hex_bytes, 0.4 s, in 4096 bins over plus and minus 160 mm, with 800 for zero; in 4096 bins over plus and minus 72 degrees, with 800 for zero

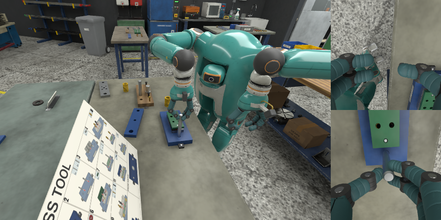R 75 417 558, 3 100 2, 98 -3 19, 3, tips 0 -10 145, 12 11 146, -12 9 145. L 277 377 441, 0 100 1, -98 0 -18, 30, tips 0 24 130, 12 -23 131, -12 -23 131. Base. Camera 553, 2 57 82, 100 -3 0

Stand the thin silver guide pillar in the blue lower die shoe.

7FE7FB86F800800800FFF800800800800800800800800800800800800800800800C31800800800800800800800800800800800800
